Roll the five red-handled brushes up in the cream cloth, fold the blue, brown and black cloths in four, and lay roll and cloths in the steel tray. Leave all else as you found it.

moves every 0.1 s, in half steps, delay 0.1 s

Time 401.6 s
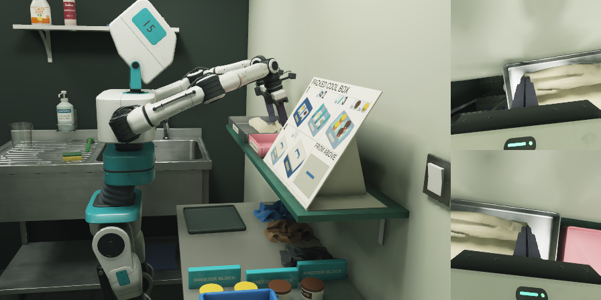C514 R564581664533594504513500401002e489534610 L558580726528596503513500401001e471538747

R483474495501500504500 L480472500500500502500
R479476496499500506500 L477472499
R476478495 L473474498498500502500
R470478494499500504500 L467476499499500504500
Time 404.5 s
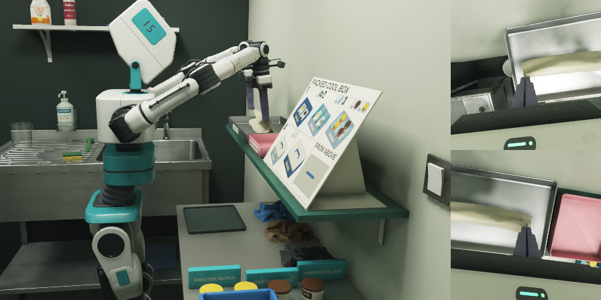C514 R542570658513599501513500401002e485526605 L532568724509600501513500401001e464530754

R490514500499500506500 L487518497499500504500
R490516500 L489520496499500504500
R492518500500500502500 L491520498
R492518500501500504500 L491520498498500502500
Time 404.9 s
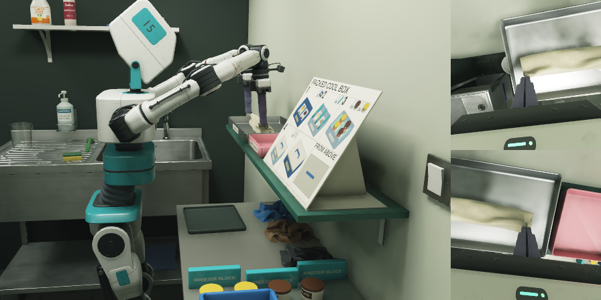C514 R540573659509600501513500401002e486527604 L529572724505600501513500401001e463531756

R492514500 L493516497499500504500
R496508501498500502500 L496512499
R498504500
L500502500
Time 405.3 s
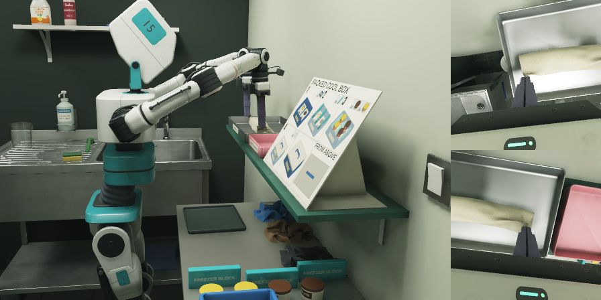C514 R538576658507600501513500401002e486528603 L528575723504600500513500401001e464533758

hold
hold
hold
R496504499 L498506498
R494510499 L493512497
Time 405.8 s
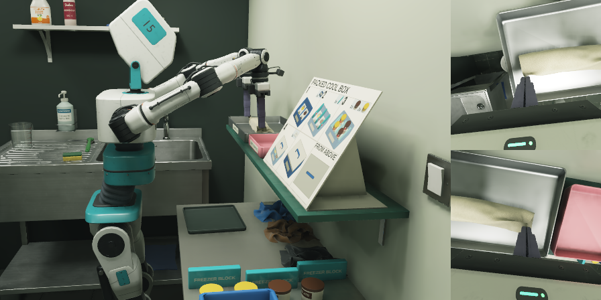C514 R538576658507600501513500401002e486528603 L528575723504600500513500401001e464533758

R492512500 L493516497
R490514500500500502500 L493516497
R492514500 L495516497
R494512499 L497512496
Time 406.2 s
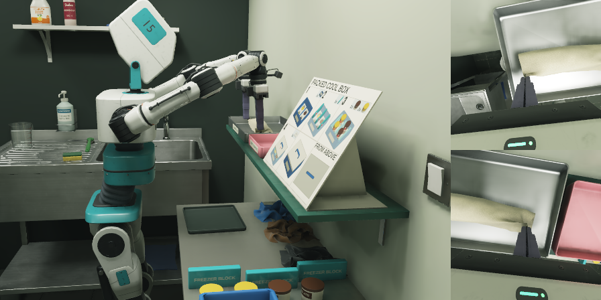C514 R537578658507600501513500401002e487529600 L527579723504600500513500401001e463534760

R496508501 L498510498
R496506501500500500510 L498508498500500500510
R498504500500500500507 L500504500500500500507
L500500500
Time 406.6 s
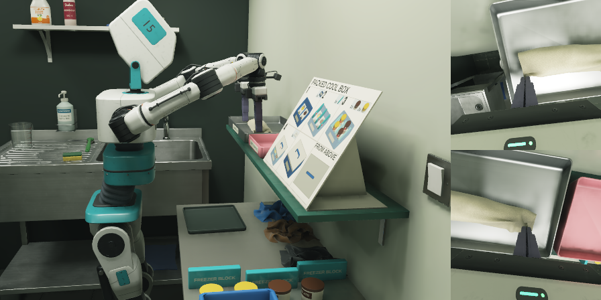C514 R535580659507600501513500401002e487529599 L526581722504600500513500401001e463535761

hold
hold
R498500500
hold
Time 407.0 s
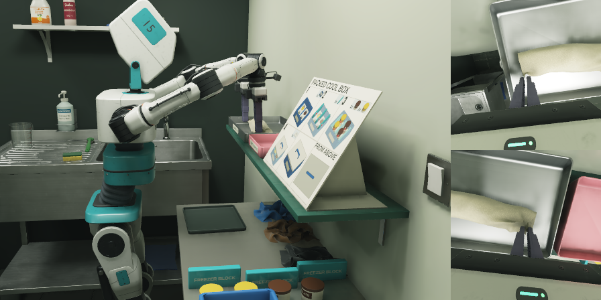C514 R535580658507600501513500401008e487530599 L526581722504600500513500401007e463535761

hold
R500500500500500500507 L500500500500500500508
hold
hold
hold
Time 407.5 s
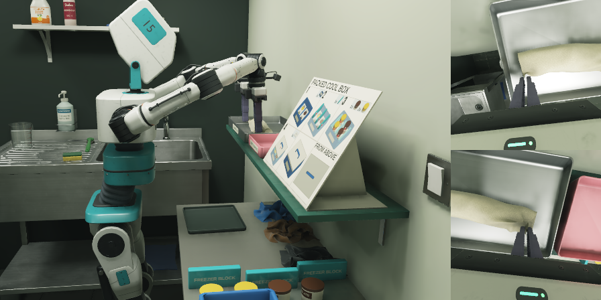C514 R535580659507600501513500401009e487529599 L526581722504600500513500401007e463535761

hold
hold
R500500500500500500508 L500500500500500500507
hold
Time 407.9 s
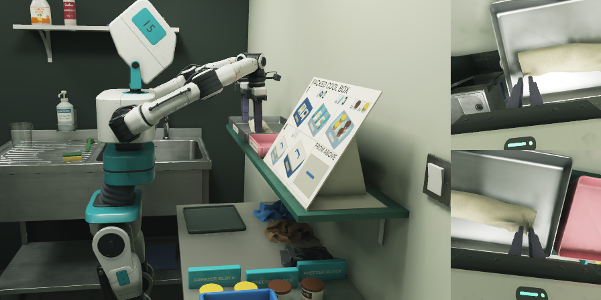C514 R535580659507600501513500401023e487530599 L526581722504600500513500401022e463535761

R500498500500500500504 L500498500500500500507
R500484498502500498500 L500484498500492500500
R498468498503500495504 L501466496500486500506
R497458496 L501456494500482500500
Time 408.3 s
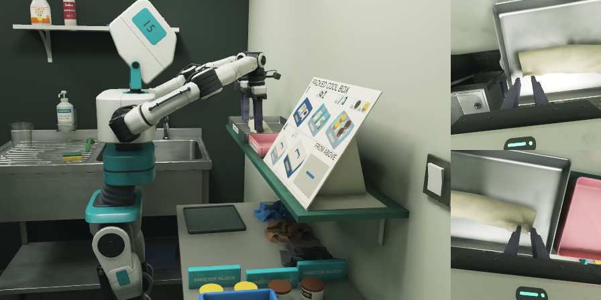C514 R535577658509600502513501401031e486528598 L526577722504600500518500402034e463534759

R495458497501500496500 L502458491498480500504e499472476
R496470499503498495500 L505472493496474503500e499478478
R495480497 L506486491495470503505e504490481
R497486495504500497500 L508496488491468506500
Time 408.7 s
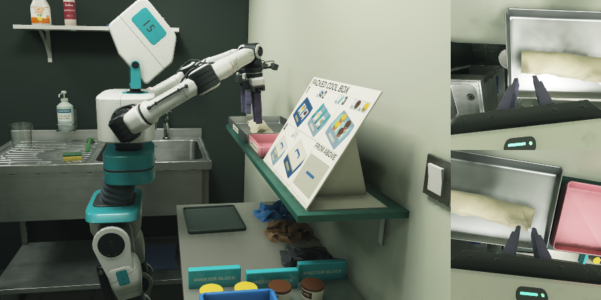C514 R534571658511599504514502401031e484526597 L527571720502600499534498406044e463530755

R497486495504500497503 L510498488491466506504
R495486495502500498500 L509496486493466506500
R493488495502500498500 L511496483493466506505
R494490493504500497500e490488484 L513496483491466506500
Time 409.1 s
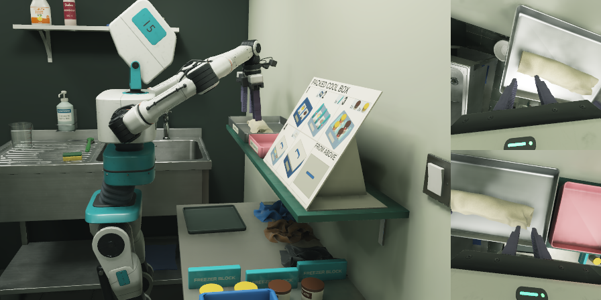C514 R533568657513599505514503401032e483524595 L529570717499600493557495418053e465530751

R494490493504500497500e490490484 L514498481491466506504
R494490493502500498500 L514498481493466506500
R494490493502500498500 L516498480493468504505
R494492493502500498500 L516496480491468504500
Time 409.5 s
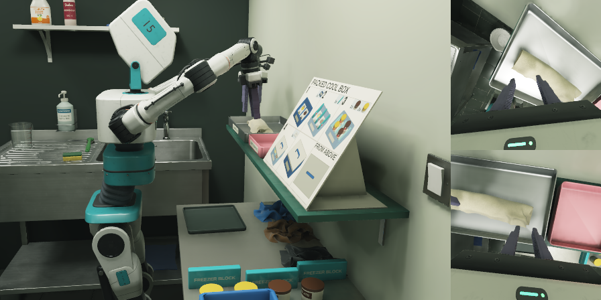C514 R532565655515599507514505401034e482523592 L532570713497599486576493435062e468531746

R494494493504500497503 L516496480491466506504
R495494495504498497500 L516498480491466506500
R494492493503498495504 L515500483493466506505
R495494495 L515498485493466504500
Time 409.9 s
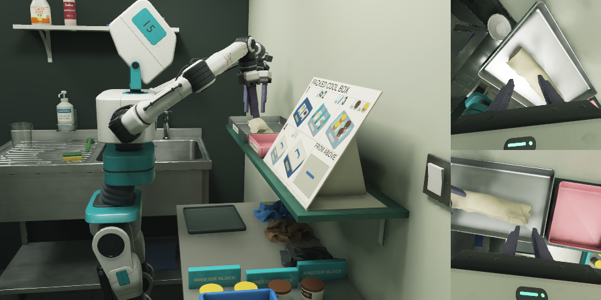C514 R531564653518598510515507401038e480522587 L536569709497598478592494460071e470532741

R495494495502500498500 L513498485493468504504
R497496495502500498500 L511498485491468506500
R497496495504500497500 L511500485491466506505
R497498496504500497500 L510500488491466506500
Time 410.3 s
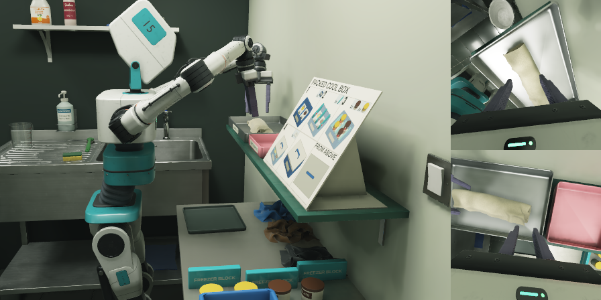C514 R530563652520597512515509402038e479522584 L538569705500596472599496485080e471533740

R497498496502500498503 L507500492491466506504
R498498498502500498500 L505500495491466504500
R498498500502500498500 L504500497493470504500
R498500500502500498500 L502498498496482503500
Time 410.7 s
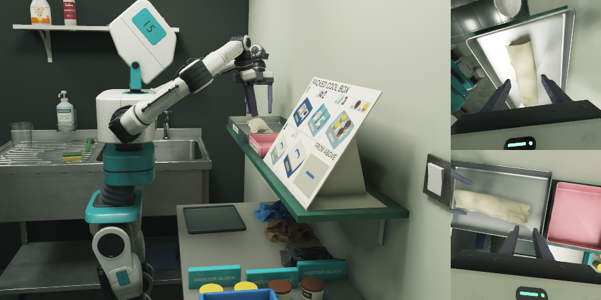C514 R529562652522597513515510402038e479522582 L539569704504594467600499508084e470533743

hold
hold
hold
hold
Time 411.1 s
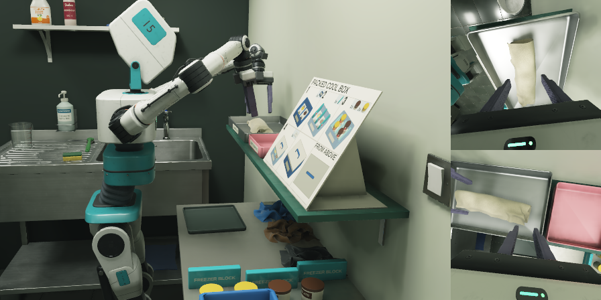C514 R529562652523596514515510402041e478522581 L540568704505594466599500513084e469533745

hold
hold
R499498496498500500500 L502500500505512497504
R496496493 L504500497511524492507
R495492487498500502500 L503500495514528489500
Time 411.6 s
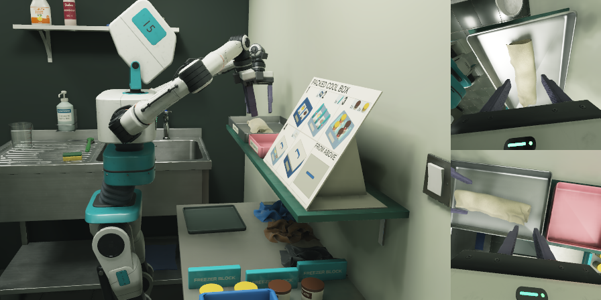C514 R529562652523597513515509402041e478522581 L540569704504595468600498507084e470533744

R493492485496500503500 L503500495514528489504
R493490485 L505500495514528489500
R493490485496500501500 L505500495514528489503
R492490483496502503500 L505500493514528489500
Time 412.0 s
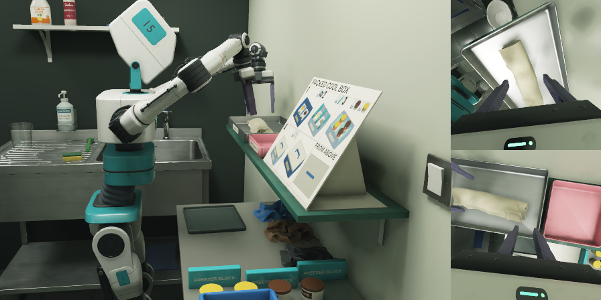C514 R528560648521597511515508401041e478521581 L541569703506597477598490485098e470532740

R493490485 L505500493514528489504
R492490483498500502500 L505500495514528489500
R490490484496500503500 L507500492512528489503
R493492485 L507500492514528489500
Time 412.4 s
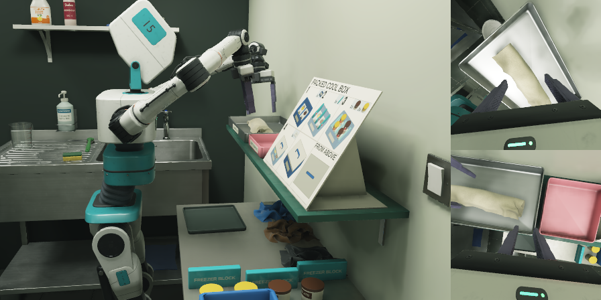C514 R526558644520598509514506401041e476520579 L542569701511598487590484460105e470530737

R493492485496500501500 L507500492514528489503
R493492487496500501500 L507500494514526489500e495488497
R496494489 L507500494512528491500e495488495
R496496489498502502500 L509500494512528491500
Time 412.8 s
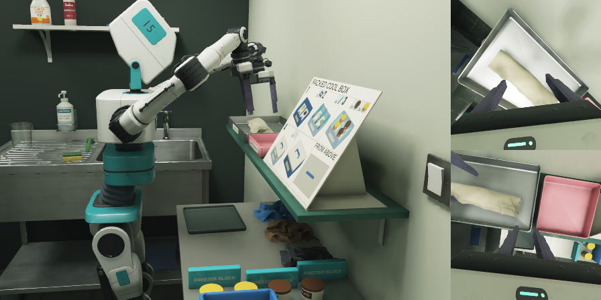C514 R525556642519598507514504401041e476520579 L543569700517598494580483443108e469529736

R496498489 L512500491511528492504
R498498490498500500500 L516502490511526494500
R498496492 L518504490511526494500
R496496491498500500500 L518504490511528494500
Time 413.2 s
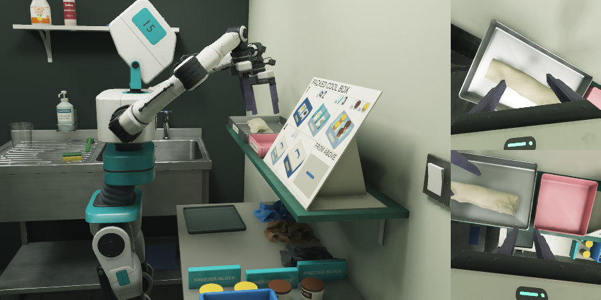C514 R524555639518598505514503401041e475520577 L546569698521598498565485426112e470528733

R496498491 L521504492511528494503
R496498493498500500500 L523506491511526492500
R498498492 L523508491511526492500
R498496492498500500500 L521508492513528493500
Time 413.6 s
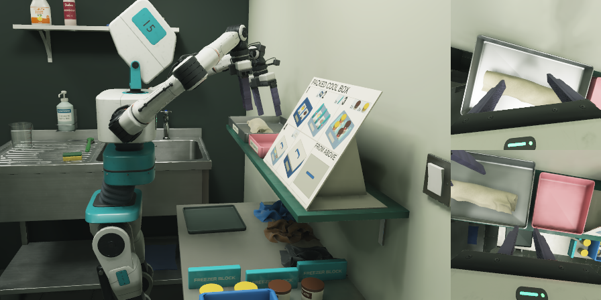C514 R523555638518598504513502401041e474519577 L551570696526597501548488413115e471529729

R498496492 L519508492513528493504
R499498494498500500500 L517508492511528494500
R497500496 L515510495511528494500
R498500498 L511510496511526492500
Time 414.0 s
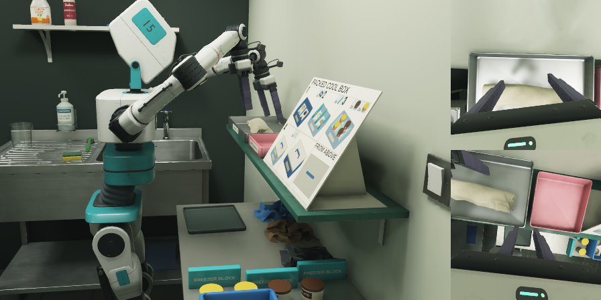C514 R523554636518598503513501401041e474519576 L555572694532595504525496403119e471530727

R500500498498502500500 L506512499509524494500
L502518500506516499500
L500528500501506504500
L498536498499500506500
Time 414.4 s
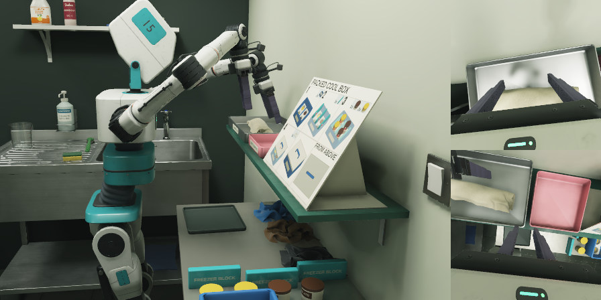C514 R523554636518598502513500401041e474519577 L556575694534594505513500401119e472531730

L498540498500500508500
L496534501500500508500
L494526499498500509500
L494514499497500507500
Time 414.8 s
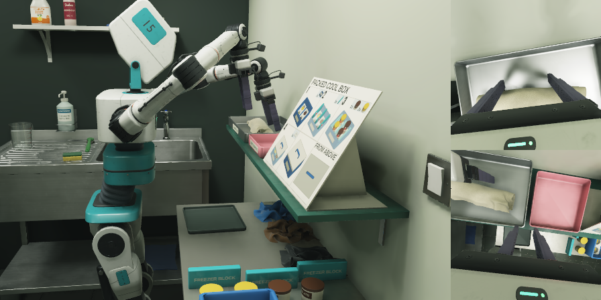C514 R523554636518598502513500401041e474519577 L555584694528596504513500401119e474535730

L491506498499500506500
L489500498
L487500499499500504500
L484500499499500506500
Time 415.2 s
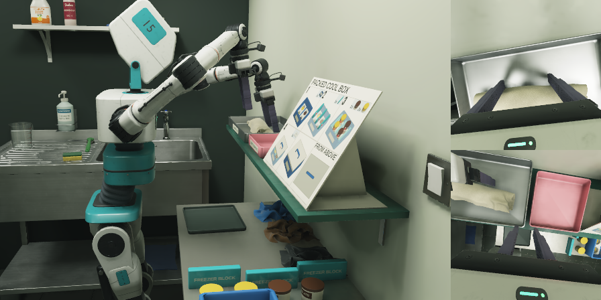C514 R523554636518598502513500401041e474519577 L553584693525597503513500401119e474536729

L484500499499500506500
L483500497499500506500
L479500498499500506500
L479500496499500506500
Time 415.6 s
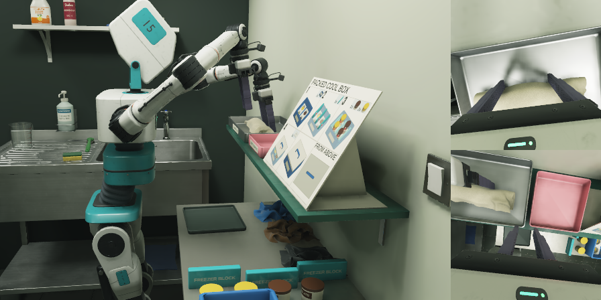C514 R523554636518598502513500401041e474519577 L550584693520598502513500401119e474535730

L481500498
L481500498499500504500
L484500499499500506500
L483500497499500506500
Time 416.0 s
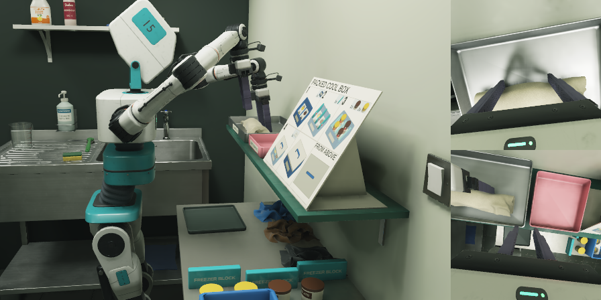C514 R523554636518598502513500401041e474519577 L545584693517599502513500401119e473535732

L483502495499500506500
L481500498
L481500498501500504500
L481500498499500506500
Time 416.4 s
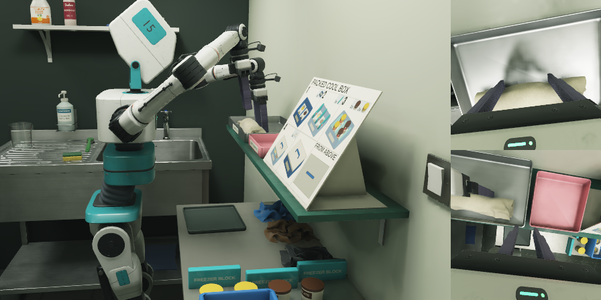C514 R523554636518598502513500401041e474519577 L541585692513599502513500401119e473534733

L481500498
L482502500499500504500
L484500499499500504500
L485500497499500506500
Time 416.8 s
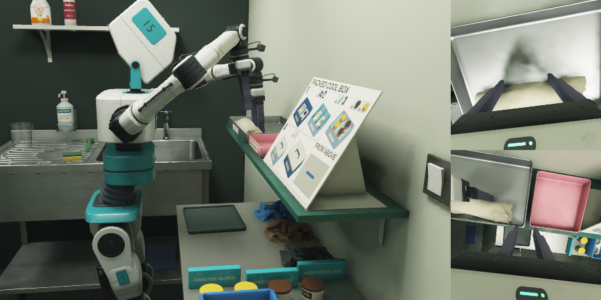C514 R523554636518598502513500401041e474519577 L538585692510600501513500401119e472534735

L487500497501500506500
L491500498501500504500
L496500501499500504500
L506494501
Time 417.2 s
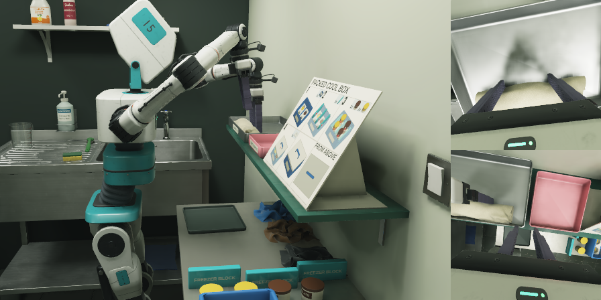C514 R523554636518598502513500401041e474519577 L535585691506600501513500401119e473534734

L513492501
L510494500
hold
hold
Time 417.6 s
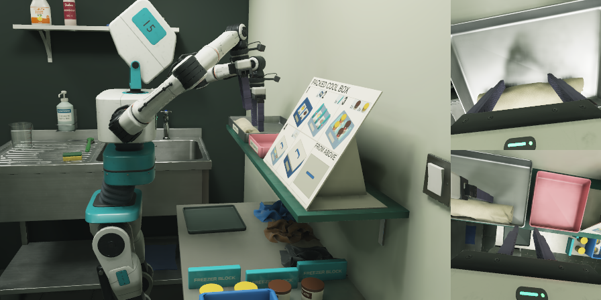C514 R523554636518598502513500401041e474519577 L537583691505600500513500401119e473534732

L500500502
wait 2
L500482500502500498491
L500464502501500494481
L498450502500500492500
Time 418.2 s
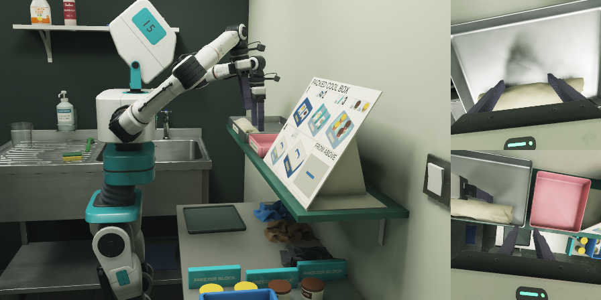C514 R523554636518598502513500401041e474519577 L537582692506600501513500401119e473534731

L499446504500500492471
L499454504500500492500
L500468502501500494500
L500484502501500496500
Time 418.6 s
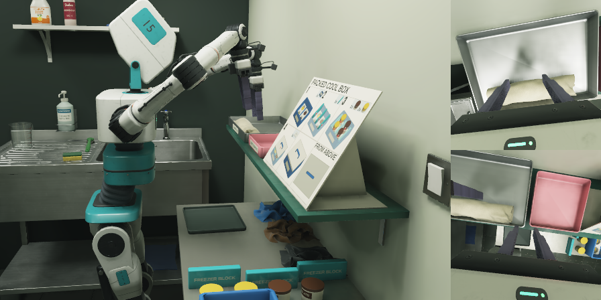C514 R523554636518598502513500401041e474519577 L537571692513599501513499401090e470528732

L500496500
hold
hold
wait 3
L490480510500500500490
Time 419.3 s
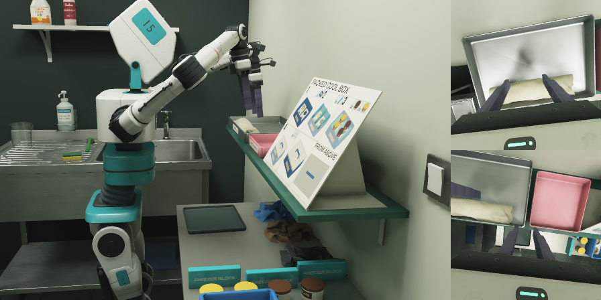C514 R523554636518598502513500401041e474519577 L537569693514599502513500401090e469527732

L480460521500500498480
L471452529e476470530
L466456534502500498473
L461466537
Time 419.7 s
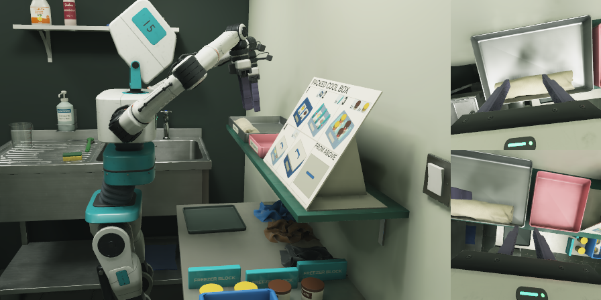C514 R523554636518598502513500401041e474519577 L533563696515599501513499401090e466524736

L457478538500500500466
L451484541
L447486542500500500460
L447488540e463490557
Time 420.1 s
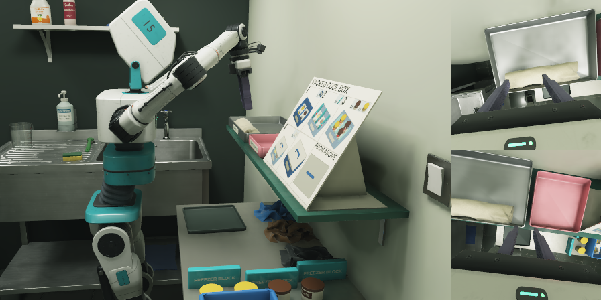C514 R523554636518598502513500401041e474519577 L524557704516599502513500401084e460520748

L451492537500500500480e457482548
L459492531e461484539
L468494523
L482498512
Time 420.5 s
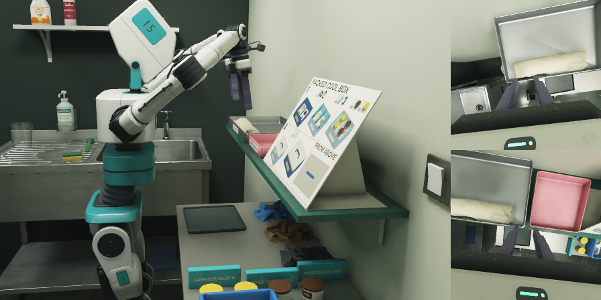C514 R523554636518598502513500401041e474519577 L513554713518598502513500401042e450517760

hold
hold
hold
B499500500
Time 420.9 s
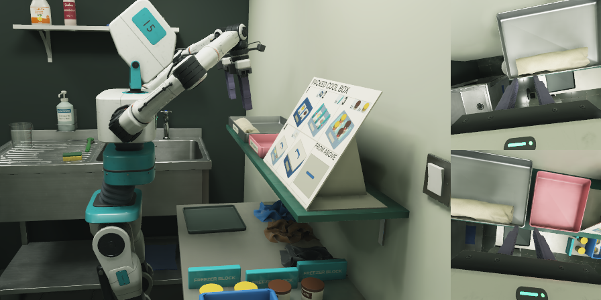C514 R523554636518598502513500401041e474519577 L511554714517599502513500401042e450517761

B491500500
B476500500
R494496499 B461500500
B452500500
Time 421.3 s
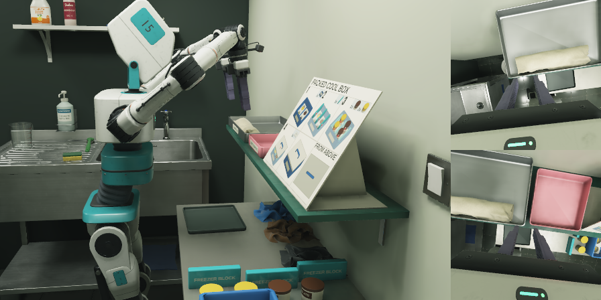C514 R520555635517599502513500401041e470519576 L508555713516599502513500401042e446517760

B451500500
B458500499
B473500499
R506502499500500502500 B490500499
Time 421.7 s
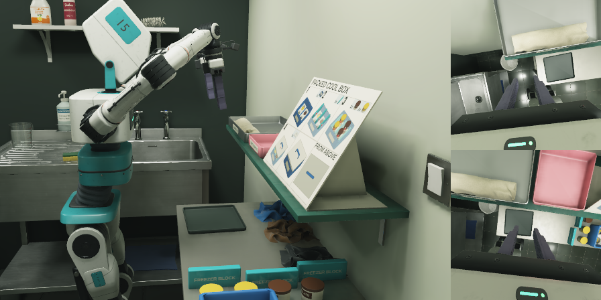C514 R497554633518598502513500401041e450519573 L486554710517599502512500401042e426517757

R508504500 L509504502500500500500 B500500497
B503500491
L500500500 B501500483
B500500476
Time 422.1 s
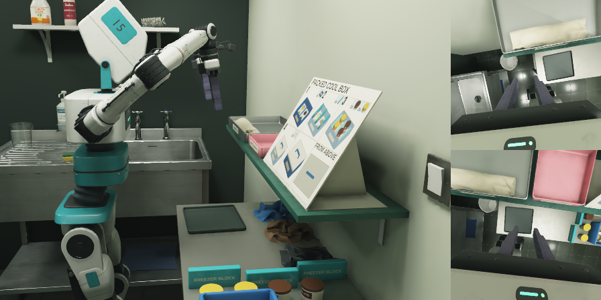C514 R496555631517599502511500401041e446519572 L486555709517598502511500401042e424517757

L497498496 B499500469
B500500463
R502500498 B500500457
L500500498 B500500452
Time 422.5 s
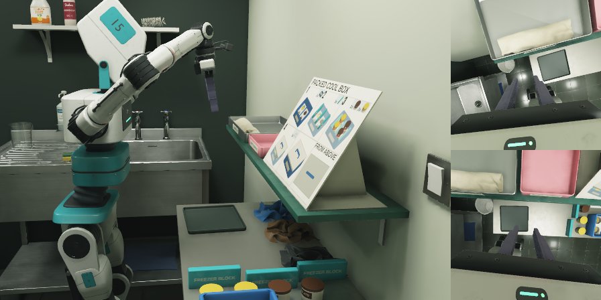C514 R492554620517598500502500400041e438519566 L489554698517598500502500400042e433517751

R498500498 B499500446
B499500441
B500500436
R500500498 B500500432
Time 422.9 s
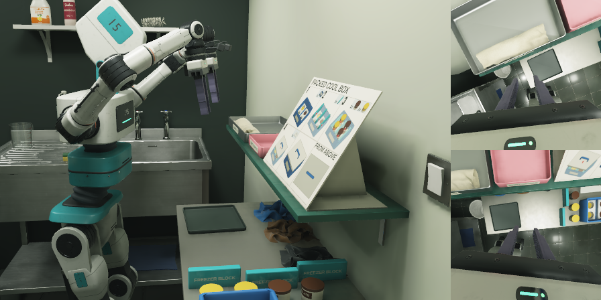C514 R483554598517598497484500401041e417519553 L494554676517598497484500401042e451517736

L502500498 B500500428
B500500425
B500500422
B500500420
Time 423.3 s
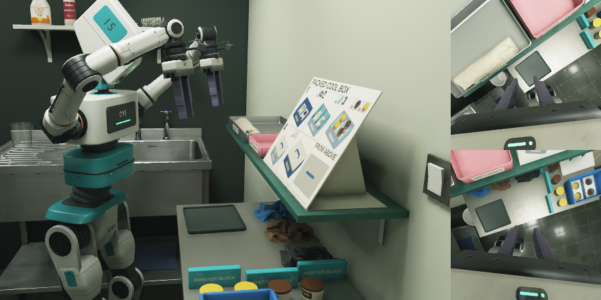C514 R469554577516598494465500406041e399519547 L495554651516599494465500406042e463517721

B500500418
B500500417
B500500416
B500500416
